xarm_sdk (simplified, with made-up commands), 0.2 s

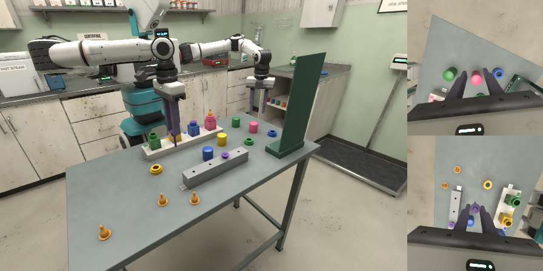R 486 -140 185, 1 0 -100, -100 8 -1, 30. L 474 375 107, 0 0 -100, 91 42 0, 50. Base. Camera 1004 -437 485, -67 56 -49, 65 76 -3
right.set_servo_cartesian([486.4, -140.0, 184.6, -179.3, 0.1, -94.6])
right.set_gripper_position(199)
left.set_servo_cartesian([474.4, 375.5, 107.1, -180.0, -0.1, 114.8])
left.set_gripper_position(332)
base.move(0.0, 0.0, 0.0)

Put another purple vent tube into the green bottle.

right.set_servo_cartesian([435.7, -141.1, 191.6, -180.0, 0.1, -94.7])
right.set_gripper_position(174)
left.set_servo_cartesian([474.3, 375.6, 107.1, -180.0, -0.1, 114.8])
